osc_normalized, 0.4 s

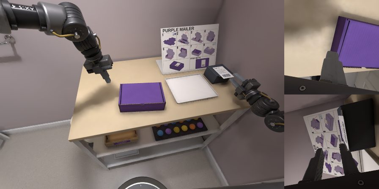R 623 -568 950, 100 9 -1, -1 -1 -100, 30. L 591 134 1004, -1 -21 -98, -2 -98 21, 0. Base. Head -4 49. Camera 129 -6 1409, 66 -4 -75, -7 -100 0

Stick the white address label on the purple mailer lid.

[-0.041, -0.053, -0.084, 0.000, 0.000, 0.000, 0.45, 0.000, 0.000, 0.000, 0.000, 0.000, 0.000, 1.00, 0.000, 0.000, 0.000, 0.000, 0.000]
